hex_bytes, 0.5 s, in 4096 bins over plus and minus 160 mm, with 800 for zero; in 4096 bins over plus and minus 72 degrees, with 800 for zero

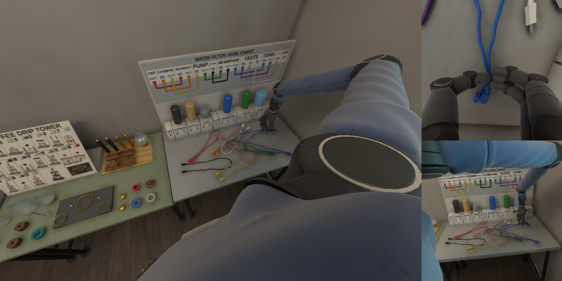R 436 870 805, 0 100 0, -32 0 95, 0, tips 0 -15 160, 15 8 161, -15 8 161. Base. Head -34 52. Camera 905, 0 79 62, 100 0 0

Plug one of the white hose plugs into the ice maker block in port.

5B442D7418037FD94EFFF8008008008008008008007F3802800800801800800
